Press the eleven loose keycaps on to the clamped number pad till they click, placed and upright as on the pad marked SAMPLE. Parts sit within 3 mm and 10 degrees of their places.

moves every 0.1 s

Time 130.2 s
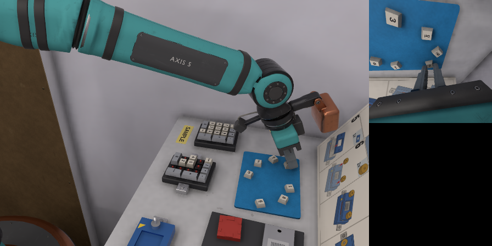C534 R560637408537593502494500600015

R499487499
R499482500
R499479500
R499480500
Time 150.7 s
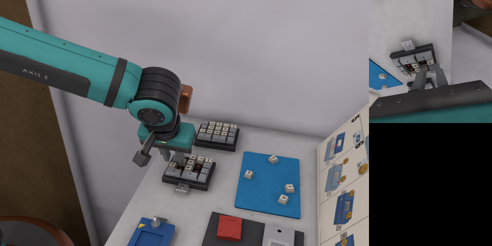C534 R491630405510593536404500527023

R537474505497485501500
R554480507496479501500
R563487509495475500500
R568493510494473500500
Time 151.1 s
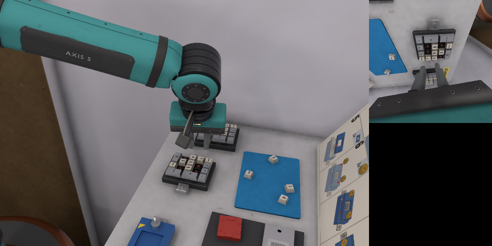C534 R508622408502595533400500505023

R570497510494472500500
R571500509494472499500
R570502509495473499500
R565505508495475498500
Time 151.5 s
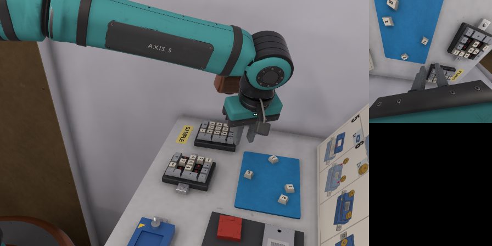C534 R533622411492597524405500470023

R556508507496478498500
R540512505497484498500
R524515503498490499500
R510511501499496499500
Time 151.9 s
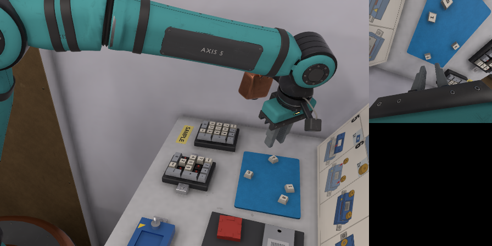C534 R550626414489598518413499450023

hold
hold
hold
hold
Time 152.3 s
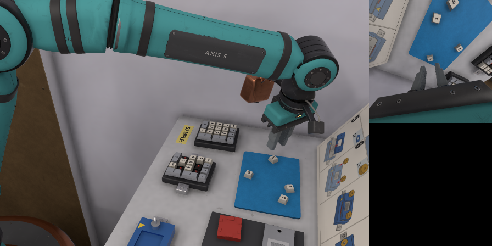C534 R550628414489598518414500449023

R497508502
R496516504
R495522504
R496521503
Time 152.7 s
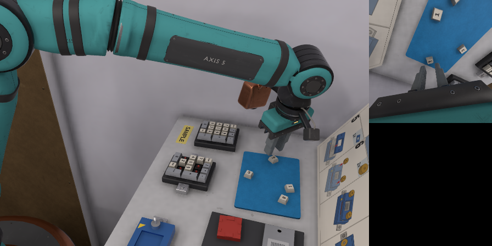C534 R550634415489598518414500449023

R497516501
R498510501
R499504500
hold
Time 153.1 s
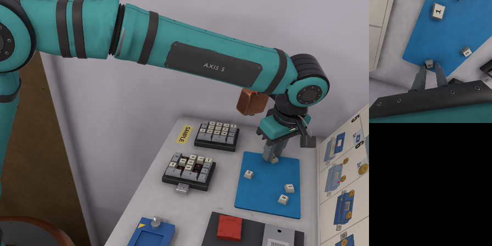C534 R549638416489598518414500449023

hold
R499499499500500500496
hold
R499499499500500500496
R499498500500500500496
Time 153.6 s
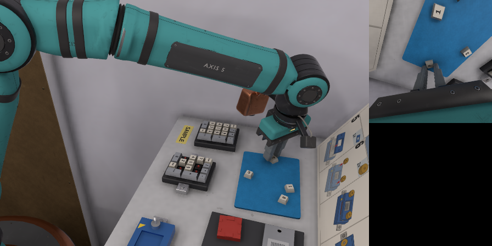C534 R549638416489598518414500449016

R499498500500500500496
hold
R500497499500500500496
R500495499
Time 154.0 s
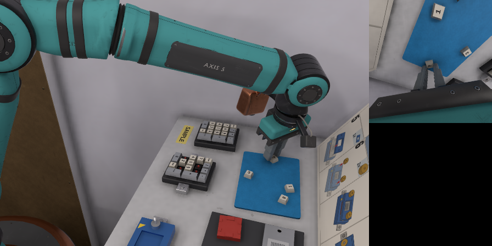C534 R549638416489598518414500449015

R499490499
R499485500
R499480500
R499479500
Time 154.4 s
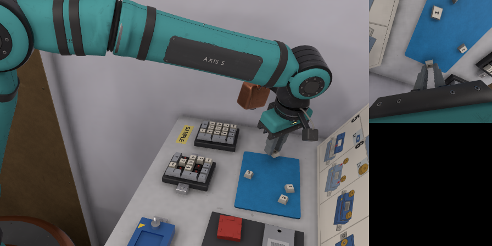C534 R549633416489598518414500449015

R499483499
R499490499
R499496499
hold
hold
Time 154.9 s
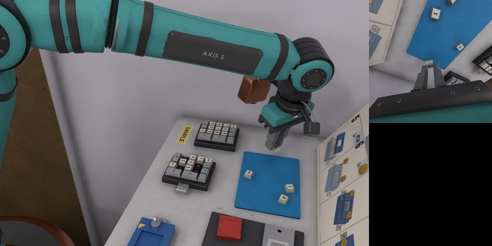C534 R549629416489598518414500449015

R494491498500503500500
R486484496500507500500
R472479492501514499500
R458481488501520499500
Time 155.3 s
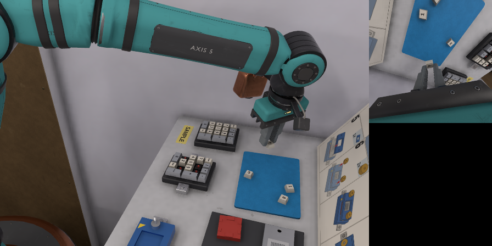C534 R543625414491598519409500459015

R446486483500527500500
R438491481500531500500
R435496480500533500500
R434499480500533500500
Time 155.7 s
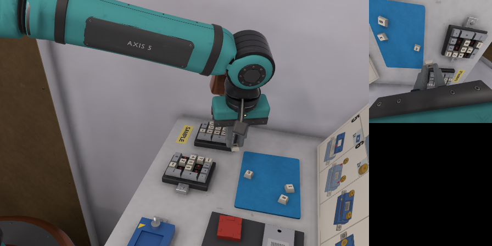C534 R522622407499598521400500496015

R440504481500530500500
R448508484500526500500
R464513488500518500500
R478516493500511501500
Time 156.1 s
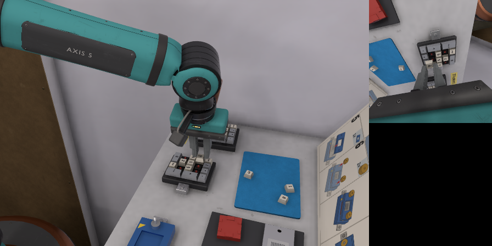C534 R505626401506598521403500526015

R490513497
hold
hold
hold
hold
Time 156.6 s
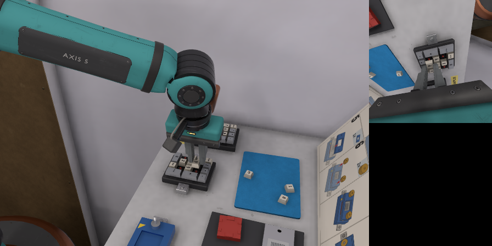C534 R503628401505598520404499528015

R500505500
R499511500
R499512500
R499507500
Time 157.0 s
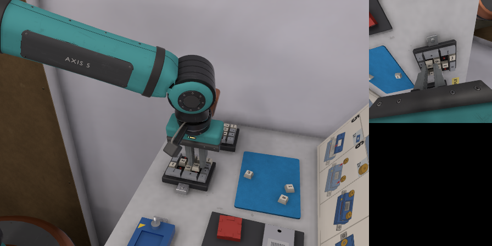C534 R504631401505598520404499528015

hold
R499500500500501499514
R499499500500501500504
hold
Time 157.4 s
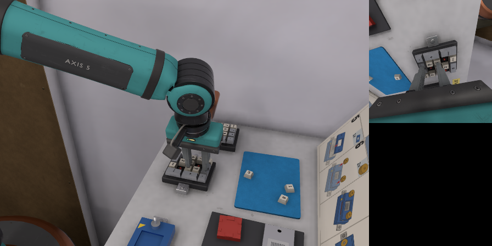C534 R503632401506598520404500529029

R500497500500500500496
R500496500
hold
hold
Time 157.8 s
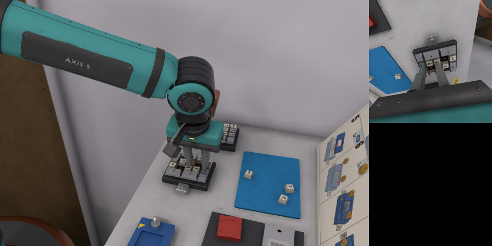C534 R504631401506598520404500529025

R499499500500500500496
hold
R499499500500500500496
R499499500500500500496
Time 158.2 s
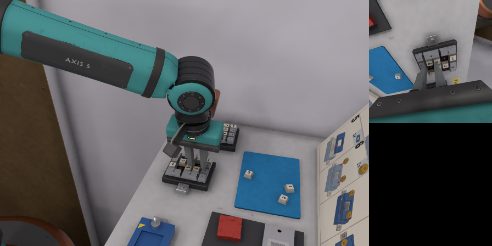C534 R504631401506598520404500529019

R499499500500500500496
R499498500500500500496
R499498500500500500496
R499499500500500500496
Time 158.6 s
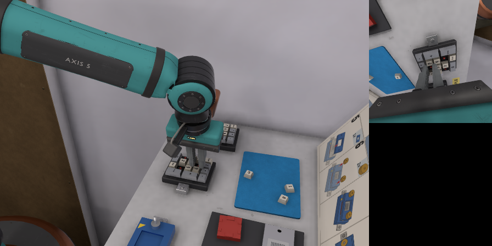C534 R504631401506598520404500529011

R499499500500500500497
hold
R499499500500500500497
hold
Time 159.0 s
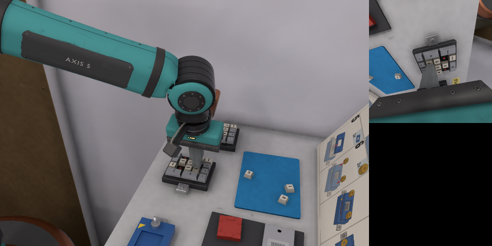C534 R504631401506598520404499529000

hold
R499500500
R499502499
R499503499
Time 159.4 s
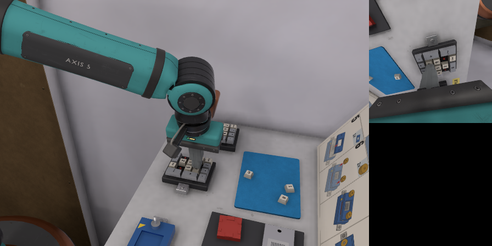C534 R504632401505598520404499529000

R500503500
hold
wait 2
R500500500
R500497500
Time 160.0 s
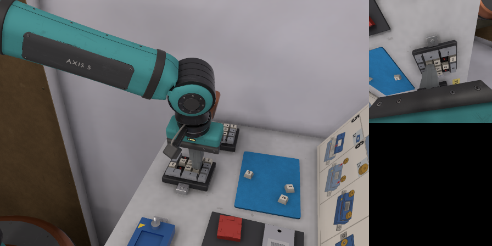C534 R504632401505598520404499529000

R502488499499500499500
R507479497498501500523
R521473491495503501500
R538475484491506503500
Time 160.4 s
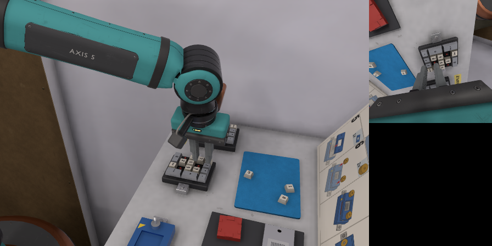C534 R508625399505599516405500531023

R554483478487509505500
R564490475485511507500
R568496473483511507500
R568499472483511508500
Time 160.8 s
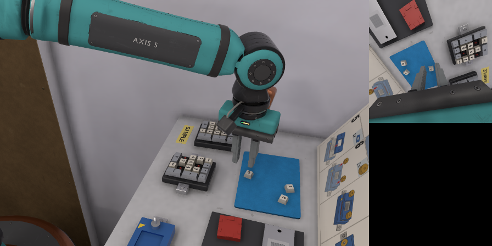C534 R531622391498600498410499543023

R562504474485510507500
R553508478487509506500
R537514484491507504500
R522516491494504503500
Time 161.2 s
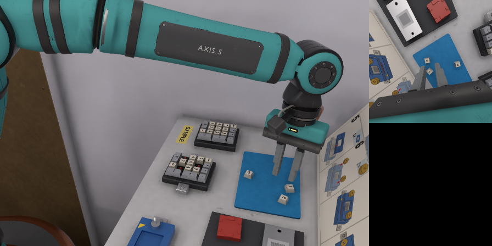C534 R549626384490598484415500552023

R509512495
hold
hold
R499499500
hold
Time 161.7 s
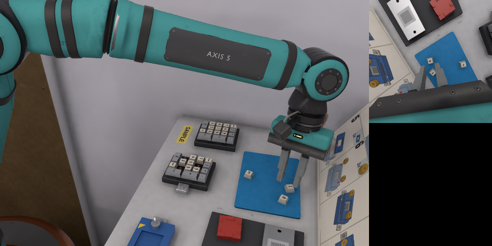C534 R551628383489598483415500553023

R499501499
R496507494
R493515490
R492520489500499500500
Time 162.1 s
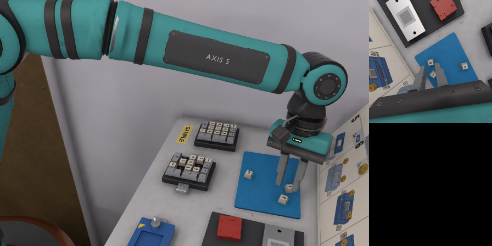C534 R550631382489598483415500553023

R493520491
R496515495
R497510497
hold
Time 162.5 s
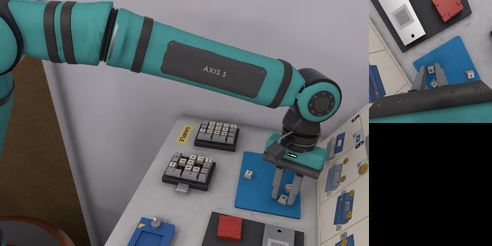C534 R548637379489598482415500552023

hold
hold
R500499500500500500496
hold
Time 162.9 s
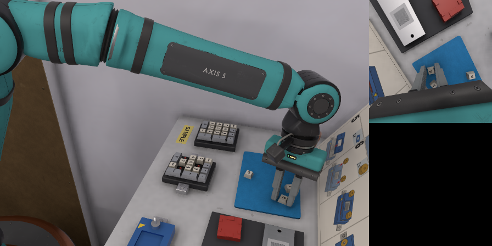C534 R548638379489598482415500552019

R499499500500500500496
R499498500500500500496
hold
R499499500500500500496
hold
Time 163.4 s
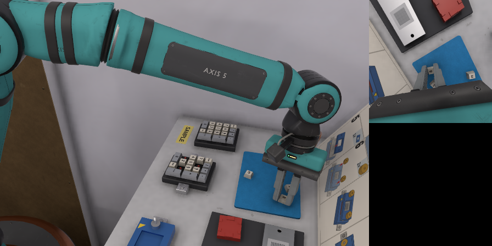C534 R548638379489598482415499552016

R499499500500500499496
R499497500
R499495499
R499490499
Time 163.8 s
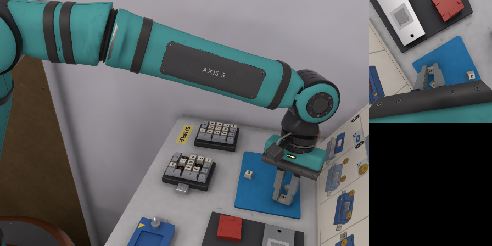C534 R548637379489598482415500552016

R500485499
R499480500
R499479500
R499482500
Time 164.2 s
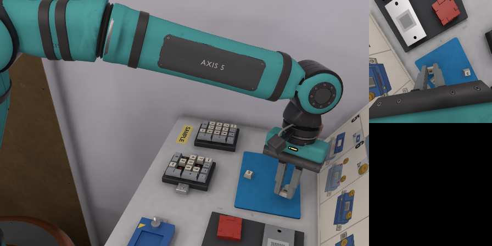C534 R548632379490598482415500552016

hold
hold
hold
R494491503500499500500
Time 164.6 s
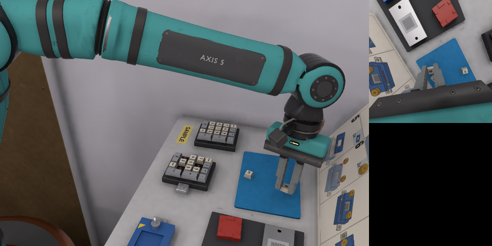C534 R548629379489598482415500552016

R487484506500498500500
R473479513500496500500
R460481520500493500500
R448486527500491500500
